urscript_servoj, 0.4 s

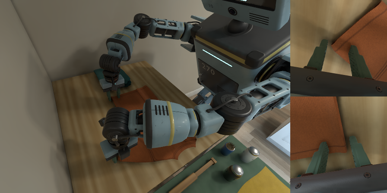R joints 129 23 -115 70 -75 73 -51, 622 -178 23, -1 0 -100, 100 8 -1, 40. L joints 116 5 -93 31 92 -84 -59, 693 141 21, 0 -1 -100, -100 -9 1, 40. Torso joints 355. Base. Camera 745 356 536, -38 -63 -68, -89 45 8
servoj([2.2462, 0.4064, -2.0064, 1.2299, -1.3112, 1.2672, -0.8988]) # right
rq_move(163) # right
servoj([2.0315, 0.0829, -1.6297, 0.5343, 1.5999, -1.4721, -1.0257]) # left
rq_move(162) # left
set_torso([0.355])
set_base([0.000, 0.000, 0.0000])

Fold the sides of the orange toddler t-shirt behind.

servoj([2.2365, 0.4043, -2.0084, 1.2258, -1.3160, 1.2592, -0.8994]) # right
servoj([2.0224, 0.0782, -1.6288, 0.5244, 1.5956, -1.4645, -1.0304]) # left
